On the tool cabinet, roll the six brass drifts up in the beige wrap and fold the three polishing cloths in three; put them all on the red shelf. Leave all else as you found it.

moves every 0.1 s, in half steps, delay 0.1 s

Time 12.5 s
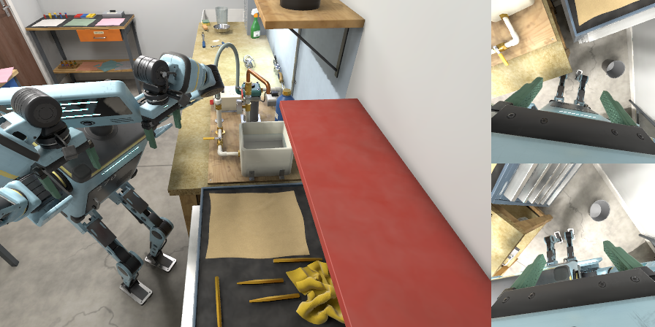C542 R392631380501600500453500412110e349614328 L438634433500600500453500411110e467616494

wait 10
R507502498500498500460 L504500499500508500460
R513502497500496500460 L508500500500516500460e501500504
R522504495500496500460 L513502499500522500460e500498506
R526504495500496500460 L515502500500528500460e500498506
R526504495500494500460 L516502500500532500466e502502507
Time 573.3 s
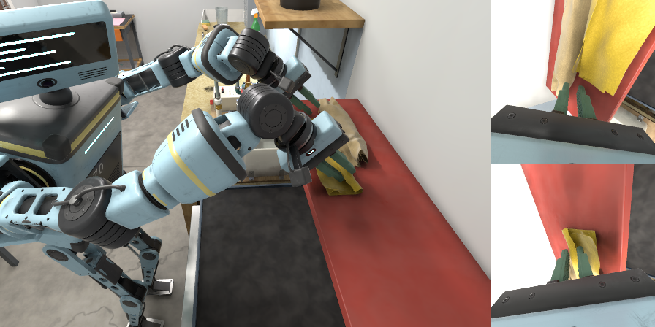C542 R549590347575566507435575494015e443592322 L544590407575565507435576494016e453585453

R505508472 L500500525
R502502478500500500500 L497494520
R499494481501500498500 L493488513499500496500
R493486486501502496500 L490480506500500494500
R490478491502500494500 L489480503502500494500
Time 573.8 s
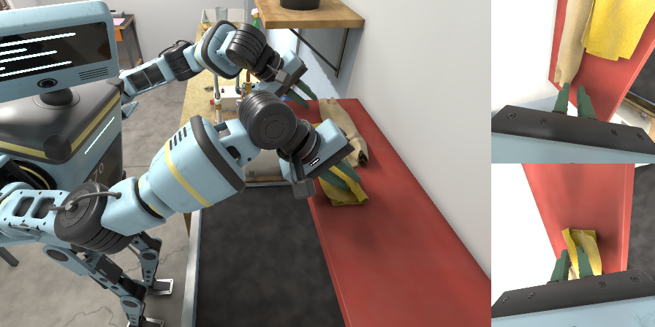C542 R549589341576564507436576494016e442592319 L542588411577563507437577494016e454584462

R488476497500500494500 L487478501501500496500
R488480497500500494500 L489480503499500496500
R490482497502500494500 L491482502500500494500
R492484498501500496500 L494486500
R494488498501500496500 L494488498501500496500
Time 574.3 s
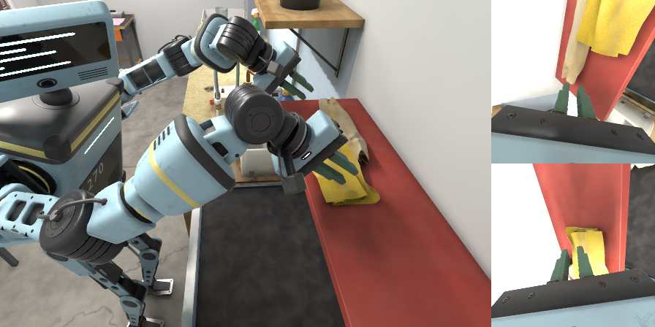C542 R546583341579560508440580495016e439591315 L539583412580560507440580495016e454581464

R496492499 L494490498
R498496499
L500500500
hold
hold
hold
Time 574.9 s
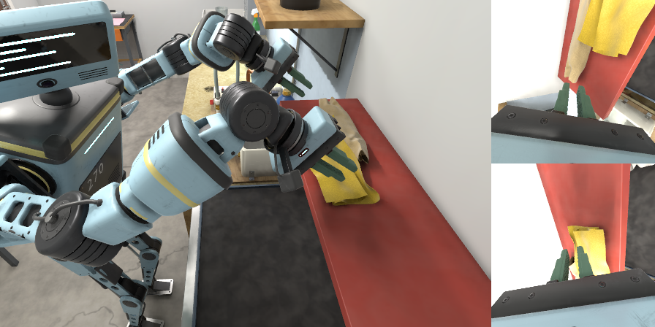C542 R545582340580559508441580495016e439591314 L539581411581559507441581495016e453581464

L486500496501500498500
L472498495e497492520
L460496494501502496500e495484528
L453496492500502494500e497486528
L447496488500502494500
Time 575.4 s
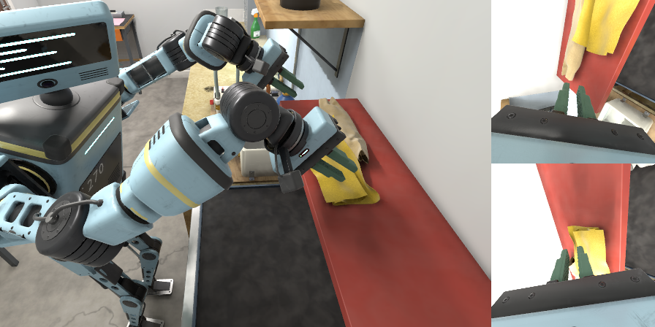C542 R545582340580559508441581495016e439591314 L531581410583556507444583495016e453579470

L445500488501502496500
L445504490501502498500
L442508491
L444514493499500504500
L444518493500500506500
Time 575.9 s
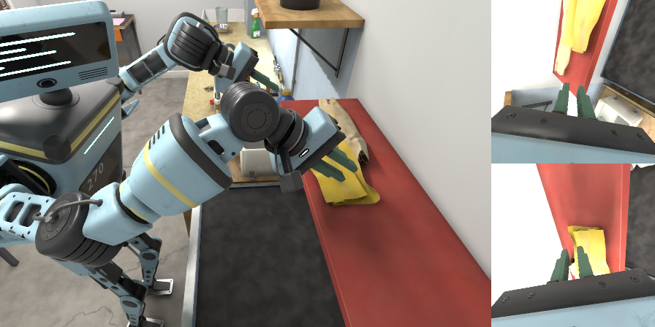C542 R545582340580559508441580495016e439591314 L515582407584554506446584496016e452577475

L446524494500500508500
L447526496499500510500
L455524498500500508500e498496506
L461520498500500506500
L469516498500500506500
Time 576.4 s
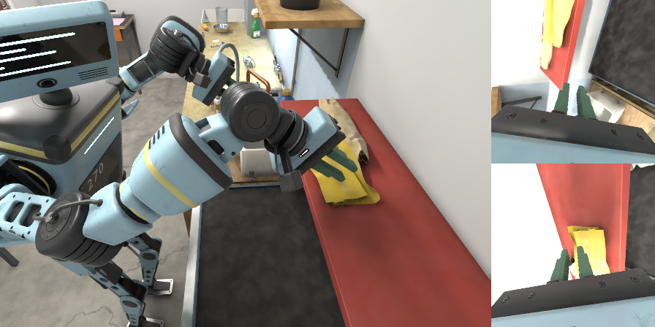C542 R545582340580559508441580495016e439591314 L502588406580560505440580496016e452577477

L480512499
L490506499
hold
hold
R493500496499500498510
R484500492499502496500
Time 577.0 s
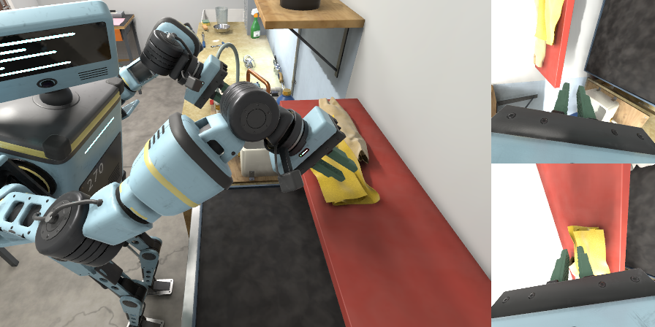C542 R545582340580559508441581495016e439591313 L499590406579561505439579496016e452577477

R474500487500502494500
R470500488500500492500
R467498485500502492500
R467500485500502492500
R467502485500502492500
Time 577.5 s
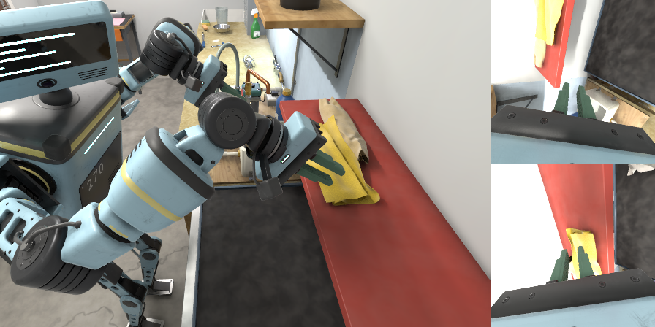C542 R537582337584553506447585495026e432595301 L499590406579561505439579496016e452577477

R469508485500502492500
R473516487501500490500
R478524488501500488500
R484524490501500488500
R487522493500498492500
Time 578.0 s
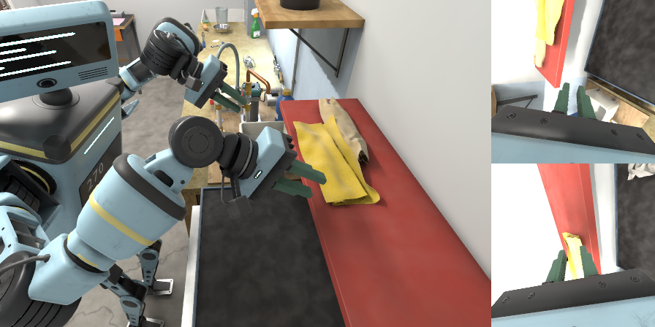C542 R530586333589544505456590496026e425601291 L499590406579561505439579496016e452577477

R491518496502498494500
R495512497501500496500
hold
hold
R500500500
